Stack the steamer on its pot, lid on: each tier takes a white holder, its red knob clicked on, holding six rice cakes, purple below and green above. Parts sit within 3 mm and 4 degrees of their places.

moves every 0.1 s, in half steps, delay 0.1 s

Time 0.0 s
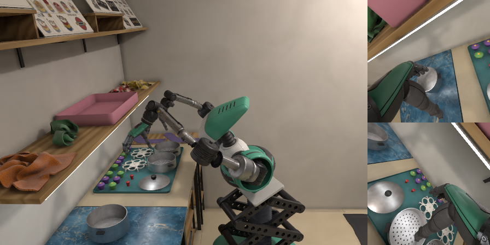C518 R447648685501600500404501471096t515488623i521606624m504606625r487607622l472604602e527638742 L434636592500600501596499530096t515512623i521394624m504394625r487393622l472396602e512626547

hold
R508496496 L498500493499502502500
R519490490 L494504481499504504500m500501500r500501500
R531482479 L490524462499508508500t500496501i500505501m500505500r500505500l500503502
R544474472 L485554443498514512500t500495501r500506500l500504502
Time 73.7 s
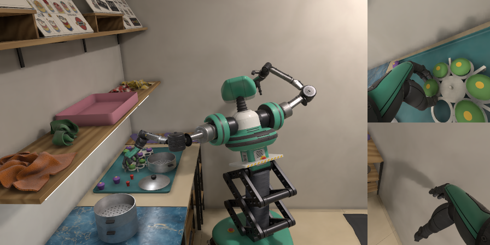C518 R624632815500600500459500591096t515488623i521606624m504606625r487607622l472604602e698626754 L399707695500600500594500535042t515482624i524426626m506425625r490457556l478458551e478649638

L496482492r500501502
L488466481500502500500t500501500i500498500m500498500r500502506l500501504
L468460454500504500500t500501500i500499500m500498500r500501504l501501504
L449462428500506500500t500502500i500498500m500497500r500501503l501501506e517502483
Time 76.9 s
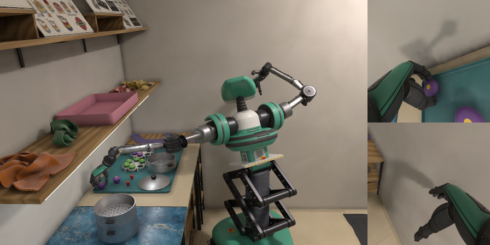C518 R624632815500600500459500591096t515488623i521606624m504606625r487607622l472604602e698626754 L363707641500600500598500518039t515483625i524429626m506430626r490460566l478461559e472654646

L510442525t501485497i499507498m500504498r500500497l501500497
L520440550t501486498
L528460576t501486497i499509498m500506498r500500497
L534486593t501485497m499507498r500500497l500500498e513498481
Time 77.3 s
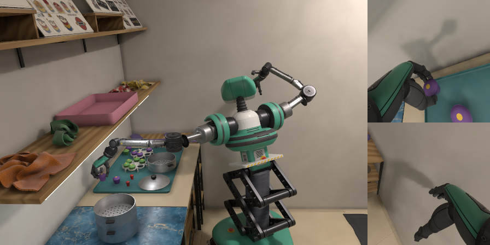C518 R624632815500600500459500591096t515488623i521606624m504606625r487607622l472604602e698626754 L366695649500600500598501519036t515480624i524429625m507429625r490460563l479461557e474651643

L537500603r500500497l500500498
L538500605r500500497l500499498
L539502604m500506498r500500497l500499498
L537500603
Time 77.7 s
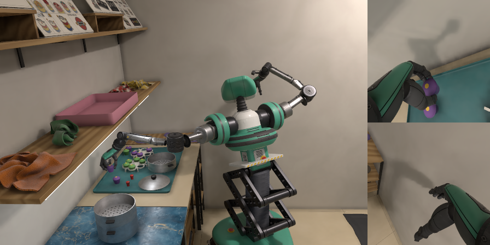C518 R624632815500600500459500591096t515488623i521606624m504606625r487607622l472604602e698626754 L374695671499600499598501519033t515479624i524430625m506431625r491460560l479460554e476650640

L537500603m501506498r500499498l500499498
L537500603
L539500604
L537500603r499499499l500499499
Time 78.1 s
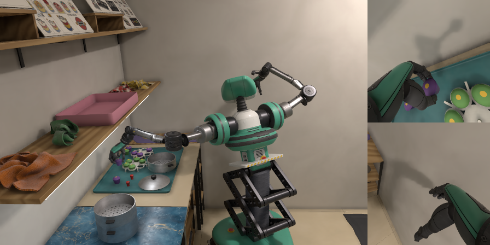C518 R624632815500600500459500591096t515488623i521606624m504606625r487607622l472604602e698626754 L382695693499600499598501519033t515479624i524431625m506431625r491459558l478459552e474650643

L537500603
L537500603
L537500603r500499499
L539500604
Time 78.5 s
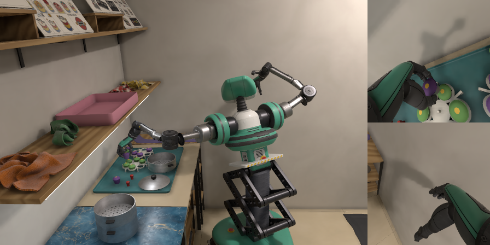C518 R624632815500600500459500591096t515488623i521606624m504606625r487607622l472604602e698626754 L389695715500600499598500519033t515479624i524431625m506431625r490459557l478458551e468651652

L537500603
L538500601
L538500601
L537500603
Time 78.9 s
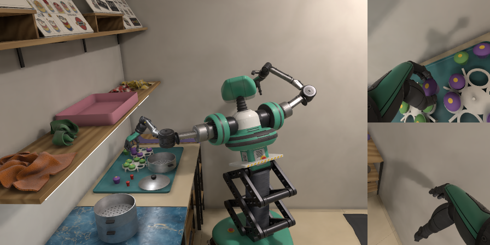C518 R624632815500600500459500591096t515488623i521606624m504606625r487607622l472604602e698626754 L397695737500600499598500519033t515479624i524431625m506431625r490458556l478458551e463653665

L537500603
L538500601
L534508593e495504577
L530520581
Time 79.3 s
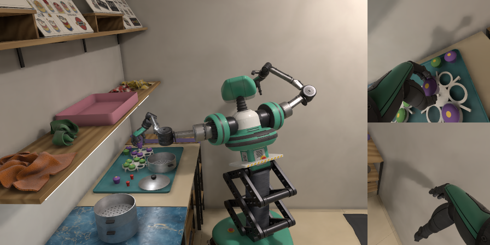C518 R624632815500600500459500591096t515488623i521606624m504606625r487607622l472604602e698626754 L405696759500600499598500519033t515479624i524431625m506431625r490458556l478458551e460656682

L518530549
L508536520
L501524503
hold
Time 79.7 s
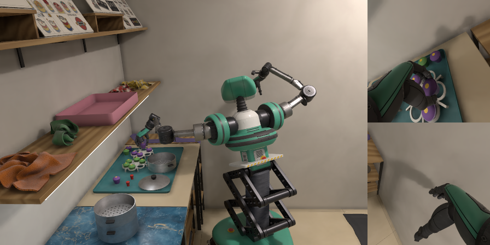C518 R624632815500600500459500591096t515488623i521606624m504606625r487607622l472604602e698626755 L408703768500600499598500519033t515479624i524431625m506431625r490458556l478458551e460658692

hold
hold
L501504498506500489500
L501510498512500479500
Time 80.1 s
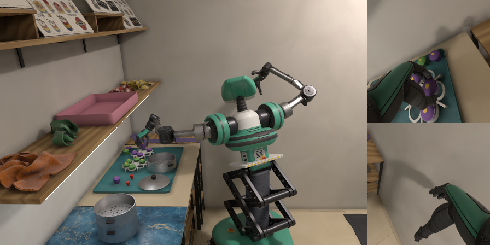C518 R624632815500600500459500591096t515488623i521606624m504606625r487607622l472604602e698626754 L408703768501600500598499518033t515479624i524431625m506431625r490458556l478458551e460658692

L501514496517500472500
L501516496517500470500
L501526498512500479500
L501532498506500489500t501490498i499506499m500504499r500499500
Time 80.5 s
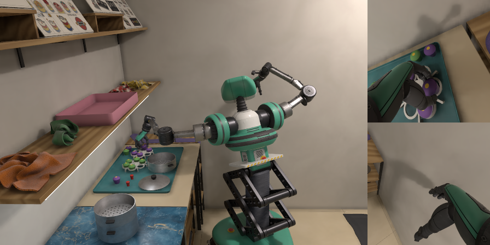C518 R624632815500600500459500591096t515488623i521606624m504606625r487607622l472604602e698626754 L409706768520597511596478517033t515478624i524431625m506431625r490458556l478458551e459658689

L504528499t500497500i500502500m500501500
L504528499t500501500i500498500m500498501r500501500
L504528501t500501500i500497500m500497501r500501500
Lt500501500i500496501m500496502
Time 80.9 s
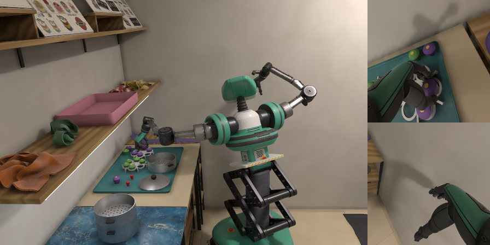C518 R625632815500600500459499591096t515488623i521606624m504606625r487607622l472604602e698626755 L409707768521597514596476517034t515481624i524432624m506432623r490458556l478458551e459659689

Lt500501500i500494501m500494502
L506522500t500505500i500488502m500489503r500500501l500501501
L504506499t500507500i500484501m500485503r500502503l500500503
L500486500498502495500t501502500i500487502m500488504r500501506l501502505
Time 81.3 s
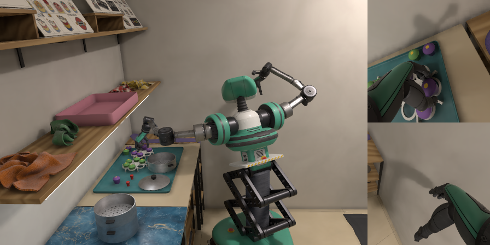C518 R625632815500600500459499591096t515488623i521606624m504606625r487607622l472604602e698626755 L409707768521597514596477517039t514484624i524430624m506429622r490459557l478458552e459659689

L482462504496508501500t501502500i500484501m500485503l500501503
L462446510495516507500t501500500i500493500m500489502r500500503l501502504
L450456516495522513500i499500500m500498500r500500502
L441482517494526517500t500501500i500503500m500503499r500500502l501501503
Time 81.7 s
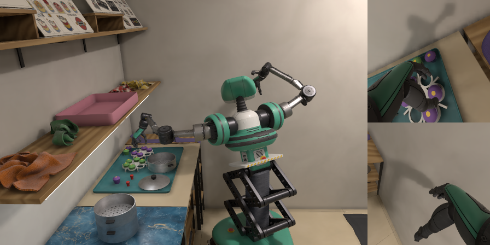C518 R624632815500600500459500591096t515488623i521606624m504606625r487607622l472604602e698626754 L404699770520597509597479510058t515487624i524414625m506413626r490460562l479460557e459658692

L434498518494528517500i500503500m500505499r500500502l500500502e504490536
L431500520495530519500t500502500m500502499r500500502e504490536
L431498520497530520500r500500502l500500501e508500537
L436500517498528518500e512504538
